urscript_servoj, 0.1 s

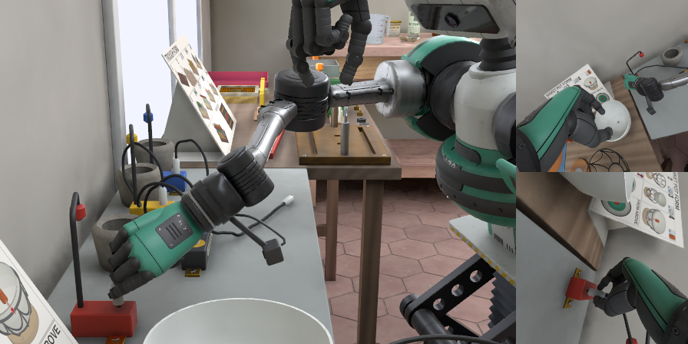R joints 102 -6 -98 64 -142 61 -162, 663 143 917, 60 -43 -68, 58 81 0, 4, tips 14 33 124, 16 59 126, 7 45 62, -11 43 56, -22 41 51. L joints 118 61 -49 110 88 -115 45, 421 264 1216, -1 1 -100, -100 0 1, 16, tips 15 -26 125, 15 -68 125, 6 -44 74, -9 -40 66, -21 -39 59. Torso joints 187. Base. Camera 615 994 1343, -15 -94 -30, -99 16 -1
servoj([1.7777, -0.1064, -1.7061, 1.1189, -2.4835, 1.0657, -2.8325]) # right
rq_move(244) # right
set_thumb([0.014, 0.033, 0.124]) # right
set_index([0.016, 0.059, 0.126]) # right
set_middle([0.007, 0.045, 0.062]) # right
set_ring([-0.011, 0.043, 0.056]) # right
set_little([-0.022, 0.041, 0.051]) # right
servoj([2.0518, 1.0715, -0.8471, 1.9232, 1.5421, -2.0126, 0.7786]) # left
rq_move(214) # left
set_thumb([0.015, -0.026, 0.125]) # left
set_index([0.015, -0.068, 0.125]) # left
set_middle([0.006, -0.044, 0.074]) # left
set_ring([-0.009, -0.040, 0.066]) # left
set_little([-0.021, -0.039, 0.059]) # left
set_torso([0.187])
set_base([0.000, 0.000, 0.0000])

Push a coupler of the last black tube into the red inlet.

servoj([1.7751, -0.1220, -1.6309, 1.0371, -2.3658, 1.0799, -2.8608]) # right
rq_move(238) # right
set_thumb([0.014, 0.031, 0.124]) # right
set_index([0.016, 0.061, 0.126]) # right
set_little([-0.021, 0.041, 0.051]) # right
servoj([2.0510, 1.0714, -0.8475, 1.9232, 1.5417, -2.0118, 0.7785]) # left
set_index([0.016, -0.068, 0.126]) # left
set_base([0.000, 0.000, 0.0006])
